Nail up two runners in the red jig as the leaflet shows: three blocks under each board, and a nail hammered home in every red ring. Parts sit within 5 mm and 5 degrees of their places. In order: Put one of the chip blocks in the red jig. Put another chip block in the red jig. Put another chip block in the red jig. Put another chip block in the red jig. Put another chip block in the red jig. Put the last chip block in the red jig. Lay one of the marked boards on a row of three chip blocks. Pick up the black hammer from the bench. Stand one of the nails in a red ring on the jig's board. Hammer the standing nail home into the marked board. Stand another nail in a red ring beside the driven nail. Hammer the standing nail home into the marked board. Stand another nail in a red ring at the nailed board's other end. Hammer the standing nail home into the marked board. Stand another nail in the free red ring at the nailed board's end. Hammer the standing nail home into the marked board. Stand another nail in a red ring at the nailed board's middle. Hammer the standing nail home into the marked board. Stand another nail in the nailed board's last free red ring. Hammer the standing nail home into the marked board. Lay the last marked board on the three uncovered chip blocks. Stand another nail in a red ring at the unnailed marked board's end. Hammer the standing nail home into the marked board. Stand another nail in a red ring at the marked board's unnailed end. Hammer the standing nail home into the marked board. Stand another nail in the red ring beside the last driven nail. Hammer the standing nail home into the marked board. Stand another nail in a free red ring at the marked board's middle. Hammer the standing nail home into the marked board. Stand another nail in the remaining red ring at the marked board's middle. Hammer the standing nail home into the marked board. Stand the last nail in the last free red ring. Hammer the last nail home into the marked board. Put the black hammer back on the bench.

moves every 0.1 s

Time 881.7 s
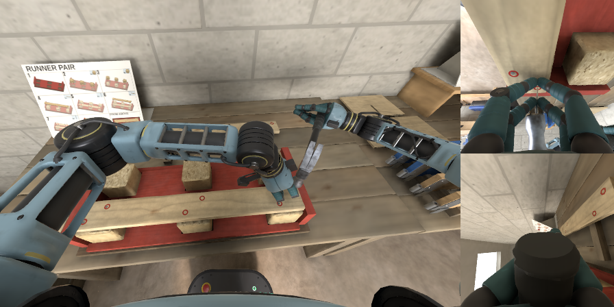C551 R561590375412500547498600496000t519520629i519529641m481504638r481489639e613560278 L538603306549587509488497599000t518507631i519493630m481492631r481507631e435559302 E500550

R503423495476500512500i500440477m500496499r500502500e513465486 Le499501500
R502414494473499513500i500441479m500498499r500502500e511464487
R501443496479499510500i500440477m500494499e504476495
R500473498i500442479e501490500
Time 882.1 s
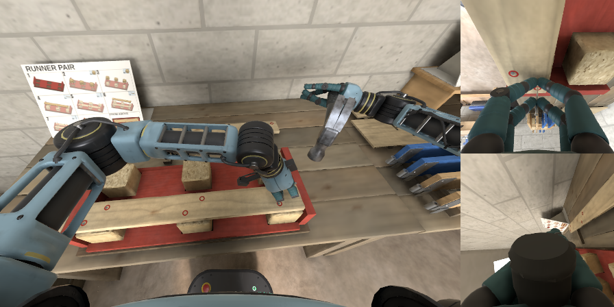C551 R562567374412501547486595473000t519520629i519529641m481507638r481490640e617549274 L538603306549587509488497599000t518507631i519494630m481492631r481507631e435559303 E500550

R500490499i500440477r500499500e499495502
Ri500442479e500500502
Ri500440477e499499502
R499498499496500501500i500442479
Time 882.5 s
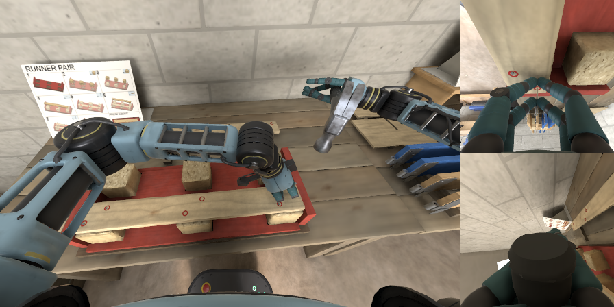C551 R562565374411500546485595471000t519520629i519529641m481510639r481490640e618549273 L538603306549587509488497599000t518507631i519493630m481492631r481507631e435559302 E500550

Ri500440477m500492498
Ri500442479
R499497497i500440477
R500498496i500442479
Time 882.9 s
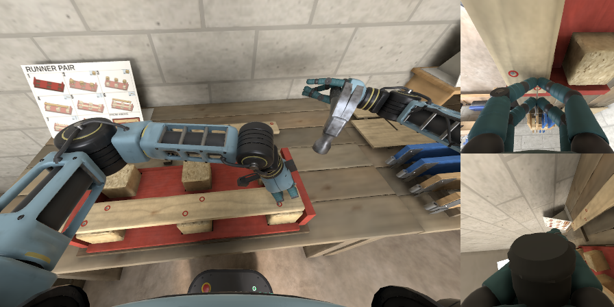C551 R563565374411500546485595472000t519520629i519529641m481509639r481489640e618550273 L538603306549587509488497599000t518507631i519493630m481492631r481507631e435559302 E500550

R498542497509500493500i500440477e495515508
R495606500529501482500i500442479e483544523
R495592500524501485500t500534465i500440477e485537520
R499504499498501500500t500534464i500441479e500500501
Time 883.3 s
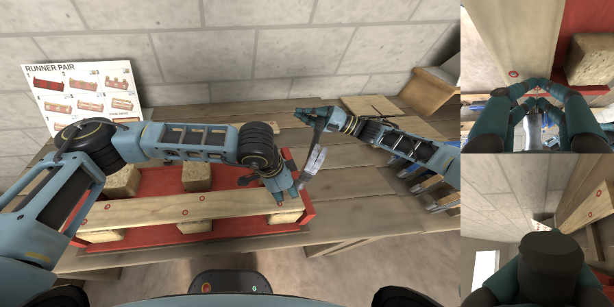C551 R562590374412500547498600496000t519520629i519529641m481505638r481489640e614559277 L538603306549587508489497599000t518507631i519493630m481491632r481507631e434559302 E500550

R501427496476500511500t500534465i500440477e513468486
R502411494473500513500i500442479m500498500e512463483
R501439495478500510500t500534464i500440477e506475491
R501470498i500442479m500494499e501487499
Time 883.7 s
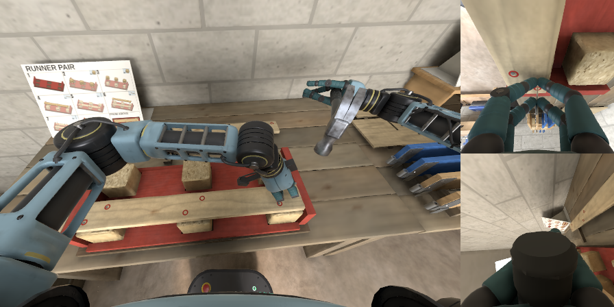C551 R563565373412500547486595472000t519520629i519529641m481512640r481489640e618549273 L538603306549587509488497599000t518507631i519494630m481492631r481507631e435559303 E500550

Ri500440477m500494499e499495502
Ri500441479m500492498
Ri500440477
R498498498i500442479
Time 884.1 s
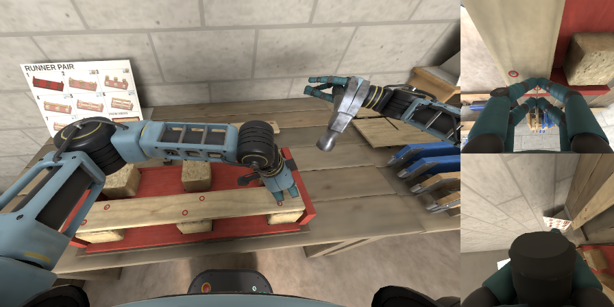C551 R563563373411500546485595471000t519520629i519529641m481512640r481489640e618548272 L538602306549587509488497599000t518507631i519493630m481492631r481507631e435559302 E500550

R496540500509500494500i500440477m499491498
R493605502528501483500i500441479e483545523
R494602500526502484500i500440477e484543522
R498517498501501499500i500441479e498504503
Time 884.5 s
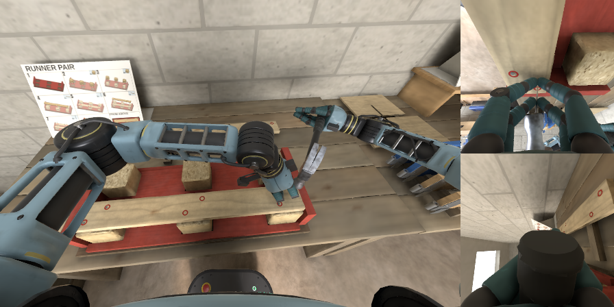C551 R562590374412500547498600497000t519520629i519529641m481507639r481489640e614559277 L538603306549587508489497599000t518507631i519493630m481491632r481507631e435559302 E500550

R501435495478500511500i500440477e512471486
R502411493473500513500i500441479m499498500e513464484
R502436495478500510500i500440477e507475490
R501468498486499506500i500442479e501487499
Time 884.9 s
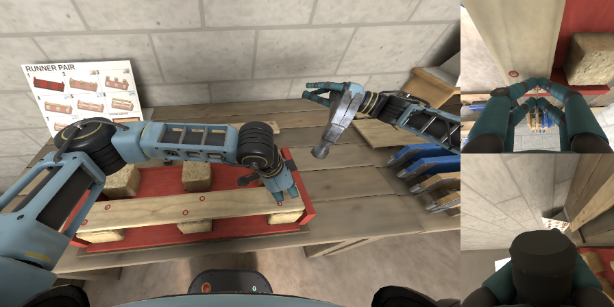C551 R563566373412500547486595473000t519520629i519529641m481513640r481489640e618550273 L538603306549587509488497599000t518507631i519494630m481492631r481507631e435559303 E500550

Ri500440477e499496501
Ri500442479
Ri500440477
Ri500442479
Ri500440477 Lt500499500i500499500m500502499r500499499
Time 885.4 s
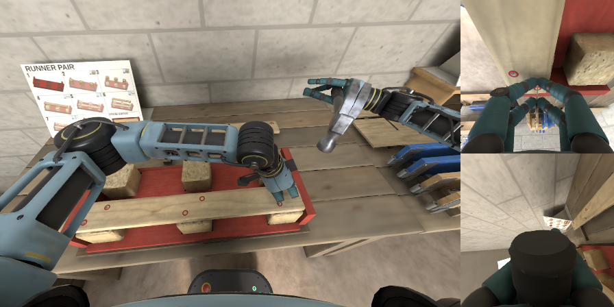C551 R563565373411499546485595472000t519520629i519529641m481514640r481489640e618549272 L538603306549587509488497599000t518507631i519493630m481492631r481507631e435559302 E500550

Ri500442479 Lt500502500i500497500m500499499r500502499
Ri500440477m499489497 Lt500506500i500494501m500496500r500505500
Ri500442479 Lt500507501i500493502m500495500r500506501
Ri500440477 Lt500507501i500492502r500505501
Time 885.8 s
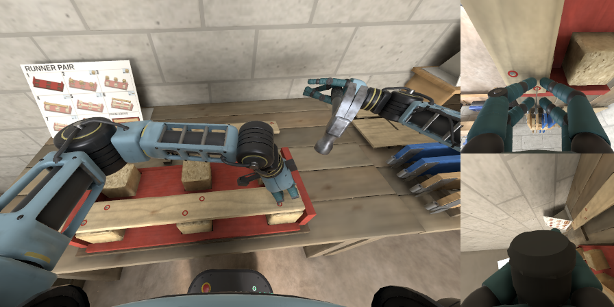C551 R563565373411499546485595472000t519520629i519529641m481510639r481489640e618549272 L538603306549587509488497599004t518512631i519491630m481488631r481512631e435559302 E500550

Ri500442479 Li500492502
Ri500440477m499491497 L493499498t500514500i500481501m500489500r500511500
Ri500441479m499491497 L482496497500500499500t500528499i500466500m500478500r500523500
R498499498496500500500i500440477 L467492495499500496500i500462498m500478500r500523500
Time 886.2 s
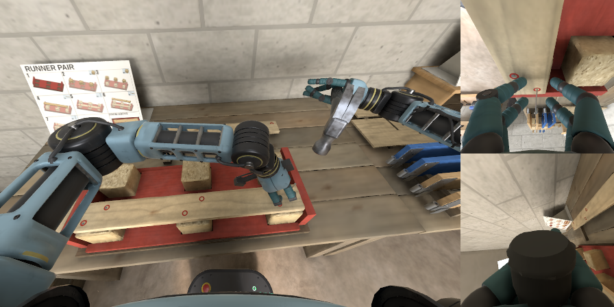C551 R563565373411499546484595472000t519520629i519529641m481507638r481489640e618549272 L535602306549586509488497599047t518533631i519470631m481473632r481527632e432559302 E500550

R497502499498500499500i500442479m499494499 L452485493498501492500t500512499i500468496
R496508499500500497500i500440477m499496500 L454485493498501491500t500501500i500490499
R496516500504501494500i500441479e497503505 L470489495i500505502
R496523501507501492500i500440477m499493499e495505509 L488496497499500497500i500511503
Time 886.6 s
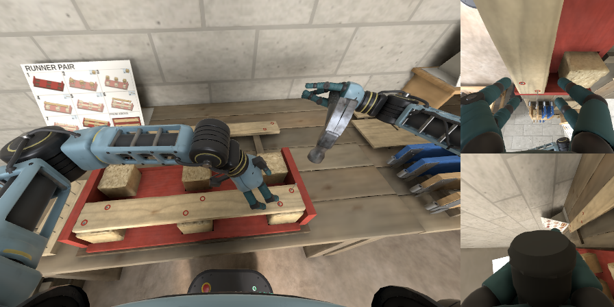C551 R562569373411501546490597479000t519520629i519529641m481510639r481489640e618550273 L523598304557582507489499599067t518538631i519455630m481463631r481538631e416561297 E500550

R497527502509501491500i500442479m499493499e495506509 Lm500499500
R497523502507500493500i500440477m499493499e495506507
Ri500442479e496505506 L499499499i500502500
R496503498498500499500i500440477
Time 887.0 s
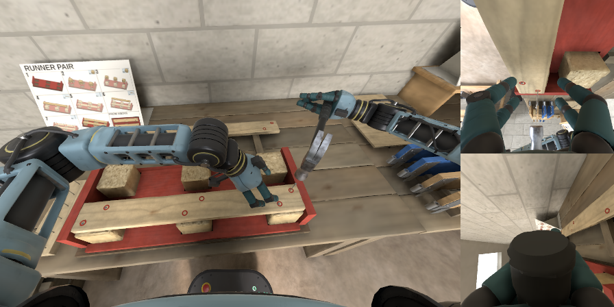C551 R561576374412502547497600492000t519520629i519529641m481515641r481489640e616553274 L522598304557582507489500599061t518538631i519461631m481463631r481538631e414561296 E500550

R498498498i500442479
Ri500440477m499488497
Ri500442479
R498478495490499504500i500440477m499488497
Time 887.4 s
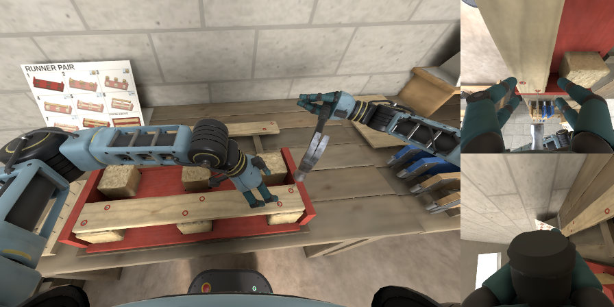C551 R561576374412502547498600492000t519520629i519529641m481511640r481489640e617553274 L522598304557582507489500599060t518538631i519462631m481463631r481538631e414561297 E500550

R497441488482499510500i500442479e508478486
R496461489490499507500i500440477m499490498e506487491
R494542500513501493500i500442479m499489497e492518511
R494608511529503483500i500440477e478547530
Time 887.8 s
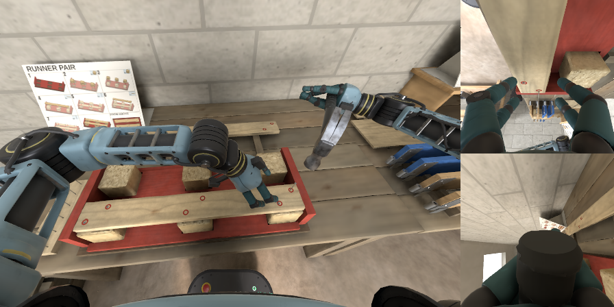C551 R560574373412500547497600494000t519520629i519529641m481504638r481489640e619551273 L522598304557582507489500599060t518538631i519462631m481463631r481538631e415561298 E500550

R496598512525503485500i500441479m499496499e479544527
R498533504507502495500i500440477m499495499e493514509
R500454492486500507500i500441479m500502501r500501500e511476489
R502407484475499513500i500440477m500504501e518459478 Le501500500
